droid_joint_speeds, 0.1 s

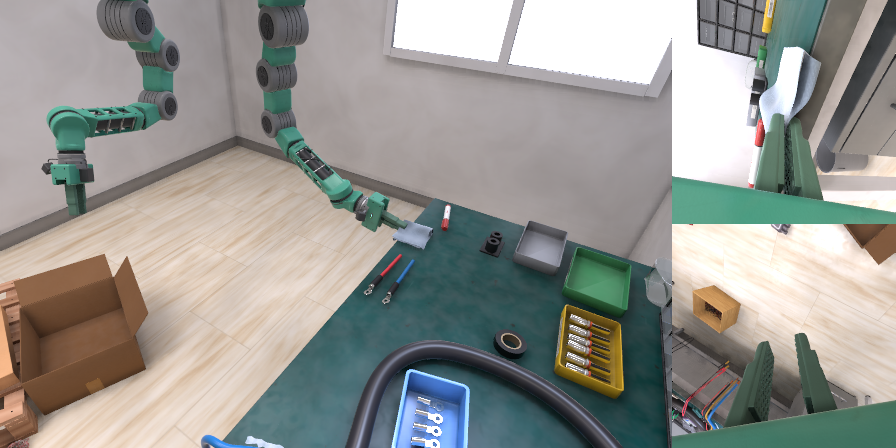R joints 13 -44 52 96 157 97 45, 416 -300 834, 42 2 -91, -91 -5 -42, 24. L joints 41 -20 5 90 69 20 14, 351 627 773, 53 83 -17, -9 -14 -99, 3. Torso joints 282. Base. Camera 1291 404 1439, -82 1 -57, -1 100 3

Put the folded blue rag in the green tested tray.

[0.00, 0.00, 0.00, 0.00, 0.00, 0.00, 0.00, 0.77, 0.00, -0.38, 0.62, -0.06, 1.57, -0.08, -1.47, 1.00, 0.000, 0.000, 0.000, 0.00]
